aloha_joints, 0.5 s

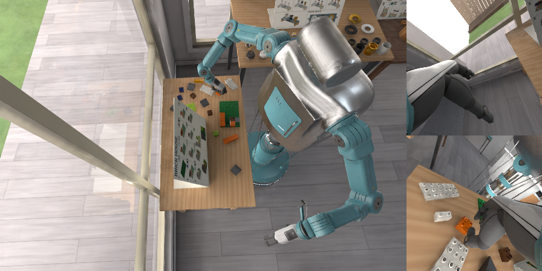R joints 14 67 -54 77 106 -69 -138, 203 -433 30, 0 0 -100, -59 81 0, 13, tips 17 27 107, 17 67 108, 6 44 74. L joints -7 51 22 120 51 -78 10, 400 439 282, 0 0 -100, -100 0 0, 96, tips 15 12 123, 21 -106 124, 4 -106 125. Torso joints 403. Base. Camera 648 279 1332, -15 -34 -93, -89 45 -2
[-0.121, 0.884, 0.382, 2.087, 0.891, -1.356, 0.180, 1.00, 0.015, 0.012, 0.123, 0.021, -0.106, 0.124, 0.004, -0.106, 0.125, 0.236, 1.169, -0.945, 1.343, 1.847, -1.197, -2.400, 0.13, 0.017, 0.027, 0.107, 0.017, 0.067, 0.108, 0.006, 0.044, 0.074, 0.403, 0.000, 0.000, 0.000]

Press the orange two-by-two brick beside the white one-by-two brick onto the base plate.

[-0.121, 0.884, 0.383, 2.088, 0.891, -1.356, 0.180, 1.00, 0.015, 0.012, 0.123, 0.021, -0.106, 0.124, 0.004, -0.106, 0.125, 0.223, 1.134, -0.947, 1.274, 1.843, -1.186, -2.445, 0.11, 0.018, 0.030, 0.107, 0.018, 0.064, 0.108, 0.006, 0.044, 0.074, 0.403, 0.000, 0.000, 0.000]
